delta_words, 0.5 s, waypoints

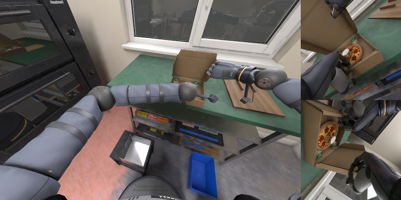R 327 263 484, 13 22 97, -99 10 11, 0, tips 18 37 106, 20 51 108, 6 45 63, -10 43 56, -22 42 50. L 194 413 406, 7 98 19, -32 21 -92, 1, tips 18 -35 106, 19 -56 108, 6 -45 63, -10 -43 56, -22 -42 51. Base. Head 0 46. Camera 443, 0 72 70, 100 0 0

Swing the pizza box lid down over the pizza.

R left 28 down 1 away 15 ccw 3 open 1t501510494i502490494m500499500r500500500l500500500 L left 25 away 8 ccw 3 close 1t501493496i501508495m500500500r500500500l501501501 B500500467
